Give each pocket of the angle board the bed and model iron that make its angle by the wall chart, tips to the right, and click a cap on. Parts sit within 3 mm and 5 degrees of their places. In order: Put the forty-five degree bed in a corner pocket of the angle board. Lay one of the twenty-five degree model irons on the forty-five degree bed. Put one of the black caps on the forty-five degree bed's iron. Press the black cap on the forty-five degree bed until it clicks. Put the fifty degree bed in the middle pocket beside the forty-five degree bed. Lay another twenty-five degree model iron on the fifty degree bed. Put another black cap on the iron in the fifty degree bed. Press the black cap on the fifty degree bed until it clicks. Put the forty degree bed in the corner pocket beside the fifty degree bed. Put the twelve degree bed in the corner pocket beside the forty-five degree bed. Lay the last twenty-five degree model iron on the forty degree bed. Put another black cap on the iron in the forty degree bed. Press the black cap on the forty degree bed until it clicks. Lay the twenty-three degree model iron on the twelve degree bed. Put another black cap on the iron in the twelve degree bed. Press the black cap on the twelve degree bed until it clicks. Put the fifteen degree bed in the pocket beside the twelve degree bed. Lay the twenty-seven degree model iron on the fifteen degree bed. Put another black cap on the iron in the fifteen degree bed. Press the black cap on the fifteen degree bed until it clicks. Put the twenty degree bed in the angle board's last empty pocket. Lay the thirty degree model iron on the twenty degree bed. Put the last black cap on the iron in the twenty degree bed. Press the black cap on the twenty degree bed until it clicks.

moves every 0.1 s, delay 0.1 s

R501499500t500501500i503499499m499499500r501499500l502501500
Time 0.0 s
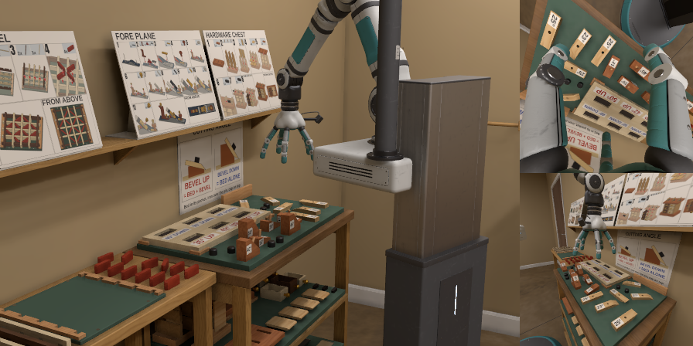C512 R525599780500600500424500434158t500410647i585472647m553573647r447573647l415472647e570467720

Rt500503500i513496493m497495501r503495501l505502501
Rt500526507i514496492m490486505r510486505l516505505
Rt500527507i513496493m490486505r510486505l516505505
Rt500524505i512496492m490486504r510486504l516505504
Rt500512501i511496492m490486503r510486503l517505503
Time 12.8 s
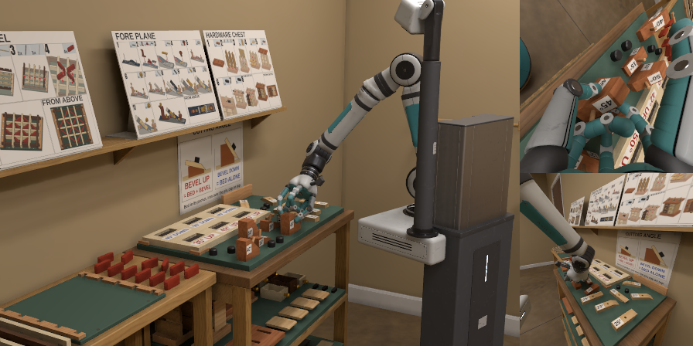C512 R524644748460572444415494552034t500474648i610465631m514520647r486520647l520507593e616527755

Rt500510496m500498499r500498499
Rt500511495m500496498r500497498
Rt500511495m500494498r500495498
Rt500510495m500492497r500493497
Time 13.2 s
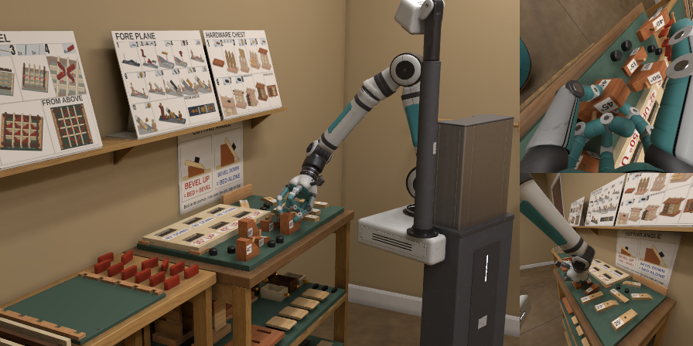C512 R524644748460572444415494553034t500478647i610465631m514522647r486522647l520507593e616527755

Rm500490497r500491497
hold
hold
R501496500
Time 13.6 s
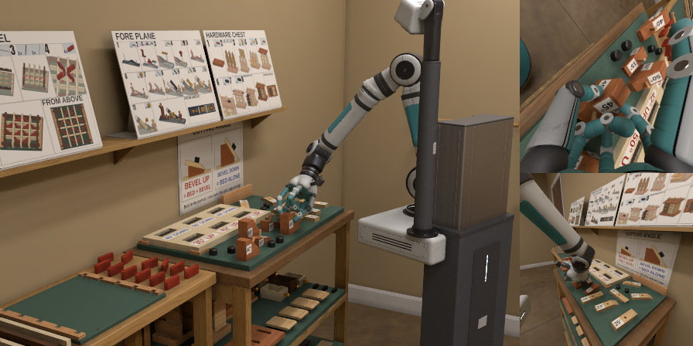C512 R524644748460572444415494553033t500478647i610465631m515521647r485521647l520507593e616527755

R501492500
R501489500
R501487500
R501488500
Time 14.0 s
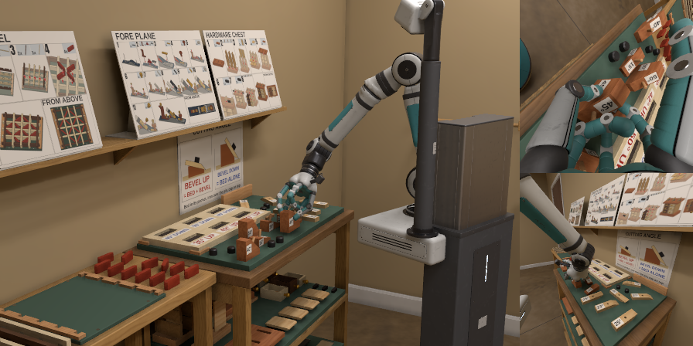C512 R524641748460572444415494553033t500478647i610465631m515521647r485521647l520507593e618526754

R501490500
R501494500
R501497500
hold
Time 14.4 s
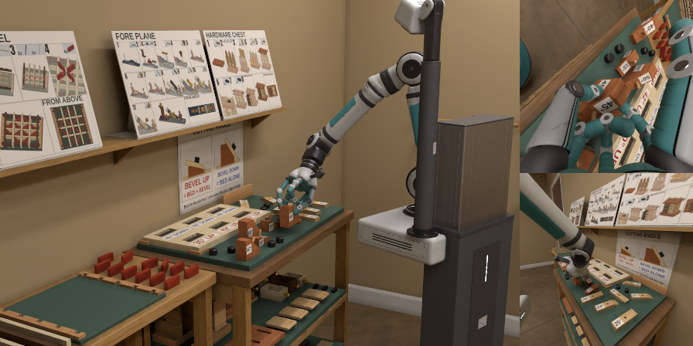C512 R524638748460572444415493553033t500478647i610465631m515521647r485521647l520507593e620526752

hold
R496495498
R490491496
R482486492499500501500
R476481488499500502500
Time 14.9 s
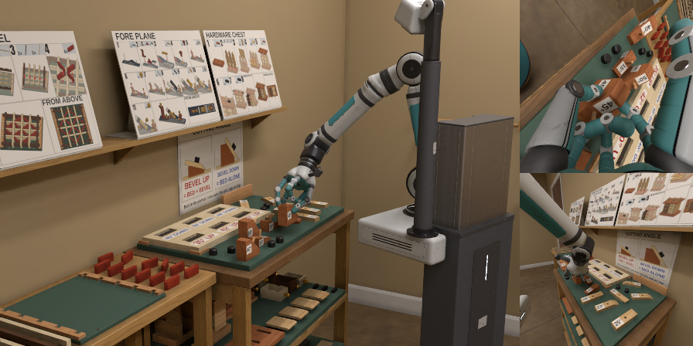C512 R522636747460572444415494552033t500478647i610465631m515521647r485521647l520507593e620526752

R469477483499500503500
R463475481500501503500
R459477481500501503500
R457480482499500504500
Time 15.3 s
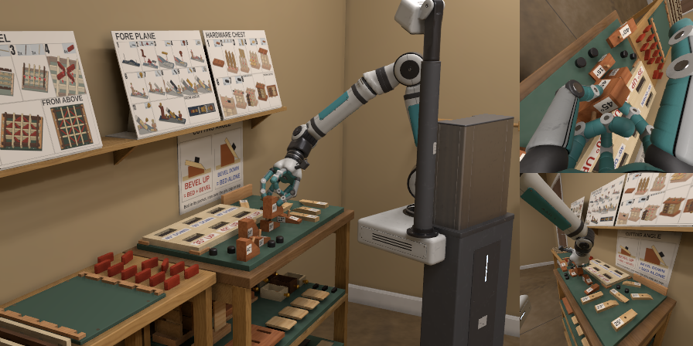C512 R508627740457570443416491553033t500478647i610465631m515521647r485521647l520507593e617527752

R454486484499500504500
R452493487
R451499490500501502500
R450504493
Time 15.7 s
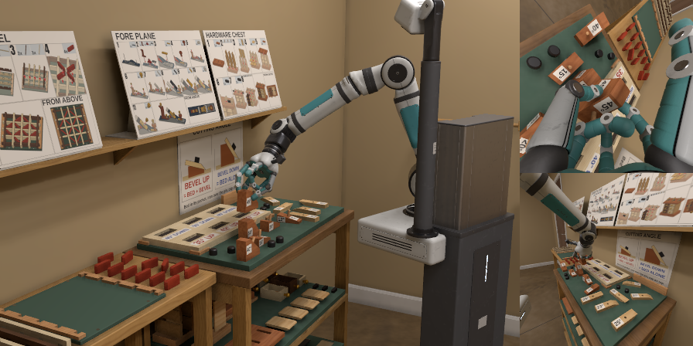C512 R488621733455569443416489553033t500478647i610465631m515521647r485521647l520507593e605530752

R450507495500500502500
R451510496501500502500
R451512499
R451512500500501502500
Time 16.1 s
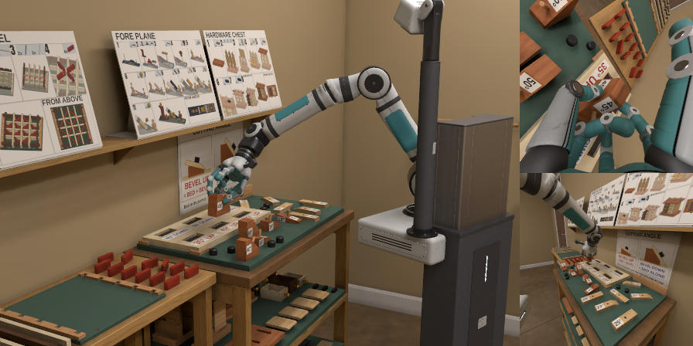C512 R467625730454568443416487553033t500478647i610465631m515521647r485521647l520507593e587538753

R451513501
R452514502500501502500
R456514503
R461512504500501502500
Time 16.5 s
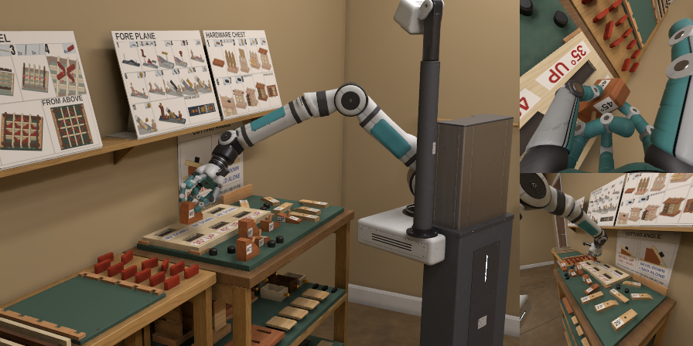C512 R445631730453568444416486553033t500478647i610465631m515521647r485521647l520507593e570552754

R469509504
R478507503500500502500
R486505502
R491503501
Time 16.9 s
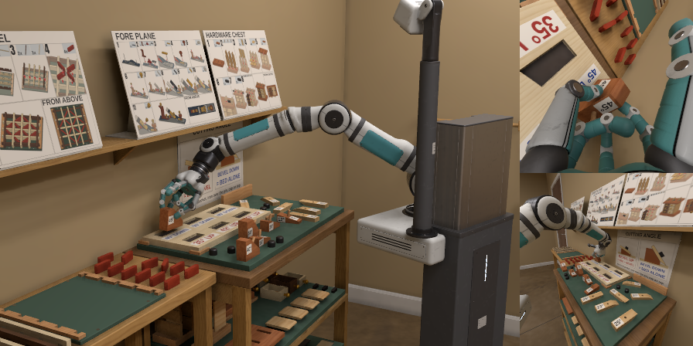C512 R431635731452567444417485553033t500478647i610465631m515521647r485521647l520507593e559565755

R495502501
R498500501
R500500501
hold
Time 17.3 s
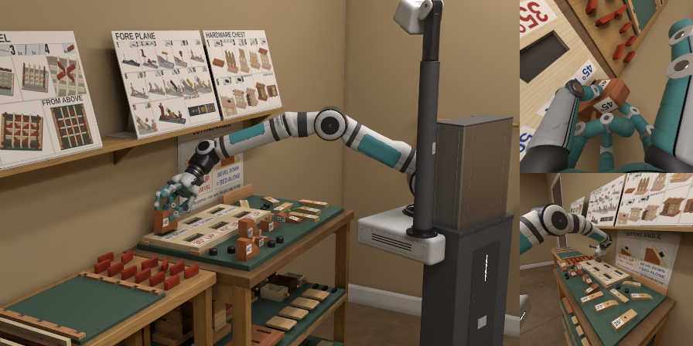C512 R428637731451567444417484553033t500478647i610465631m515521647r485521647l520507593e557569755

R501499500
hold
hold
hold
R502498499500501501500
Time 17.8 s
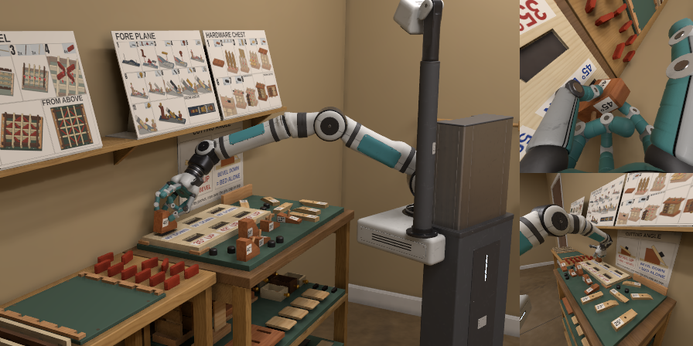C512 R427637731451567444417484553033t500478647i610465631m515521647r485521647l520507593e557569755

R502498498
R502499498
R501502499
R501503499
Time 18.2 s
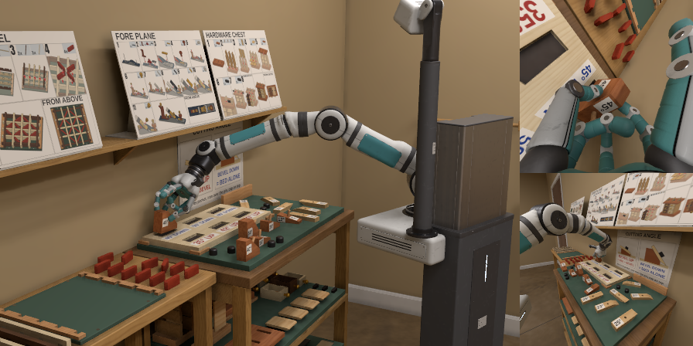C512 R427637730450567444418484554033t500478647i610465631m515521647r485521647l520507593e557568755

R502502500
R504500500
R504499501
R503500501
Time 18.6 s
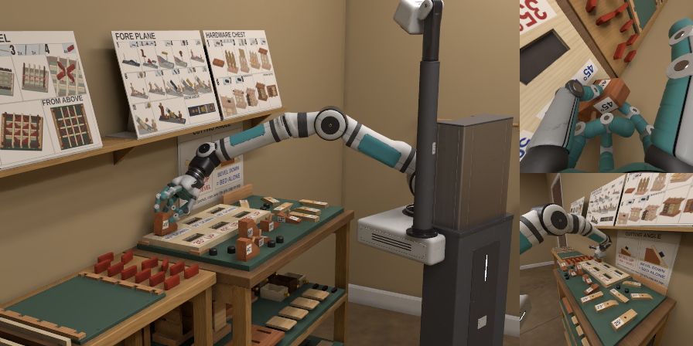C512 R428639730450567444417484554033t500478647i610465631m515521647r485521647l520507593e557568755

R502502500
R500502500500500497500
R498502500500500495500
R497502499500500493500
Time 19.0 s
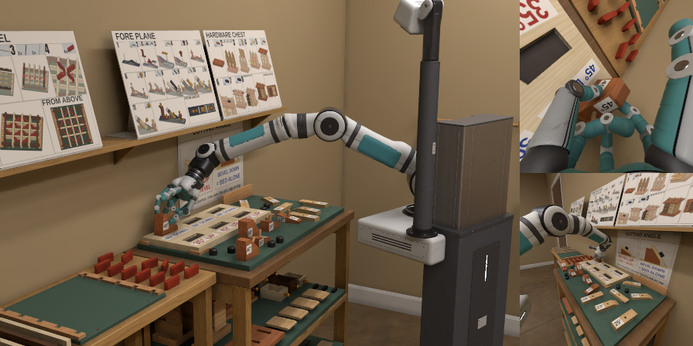C512 R428640731452568444417486554033t500478647i610465631m515521647r486521647l520507593e556569755

R498501499499500493500
R499500500
R501499501500500499500
hold
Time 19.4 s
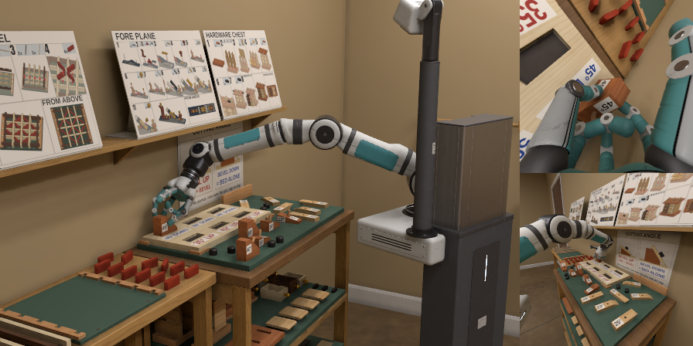C512 R426641731458571444416493554033t500477647i610465631m515521647r486521646l520507593e553576755

hold
Rt500490500m503504500r497504500
Rt500489499m505507500r495507500
Rt500491497m504506499r496506499
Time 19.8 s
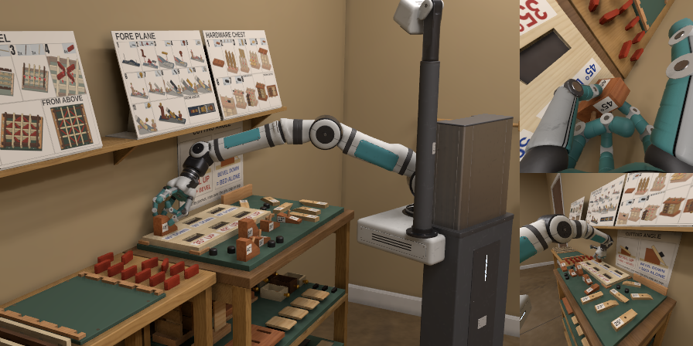C512 R427641731458571444416492554036t500474646i610465631m516521647r485522646l520507593e553576755

Rt500493499m503504500r497504500
Rt500499501m500500501r500500501
Rt500502502m499499501
Rr501498500
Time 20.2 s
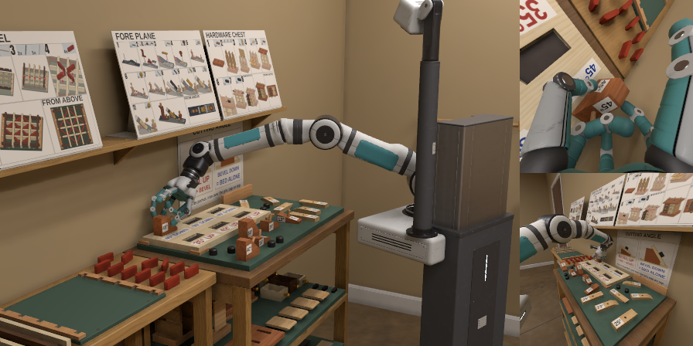C512 R427641731458571444416492554050t500466646i610465631m519526647r481527647l520507593e553576755

hold
Rr500499500
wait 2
R504494503
R507489507
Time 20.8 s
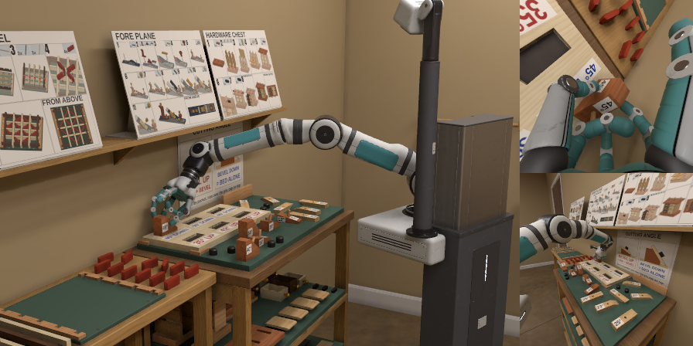C512 R427641731458571444416492554046t500469647i610465631m518525647r482525647l520507593e553576755

R510486510
R512487512
R519492518501499500500
R526497524503499500500
